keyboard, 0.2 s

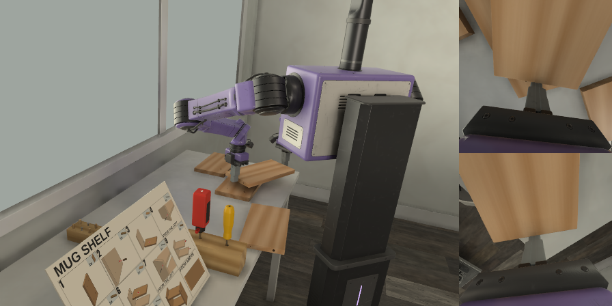R 305 628 1640, 2 100 1, -64 0 76, 0. L 68 630 1438, -2 100 -1, 65 0 -76, 0. Base. Camera 1458, 3 34 94, 100 -7 0

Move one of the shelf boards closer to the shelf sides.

R> d17 f1 w1 q6 L> d40 f1 s20 q6
